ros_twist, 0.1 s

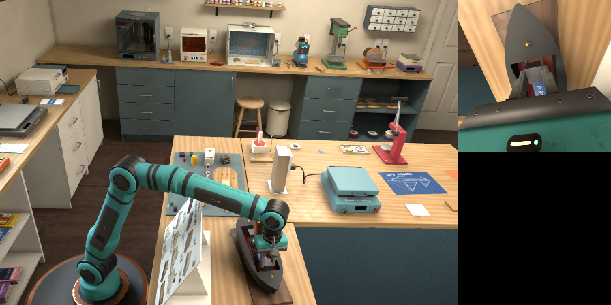R 775 -274 101, 0 0 -100, -98 -19 0, 30. Base. Camera 536 -1240 1127, 6 86 -51, 100 -4 6

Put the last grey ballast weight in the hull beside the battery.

twist: {linear: {x: 0.002, y: 0.000, z: -0.010}, angular: {x: 0.00, y: 0.00, z: 0.00}}
gripper: {position: 0.022}
cmd_vel: {linear: {x: 0.000, y: 0.000}, angular: {z: 0.00}}
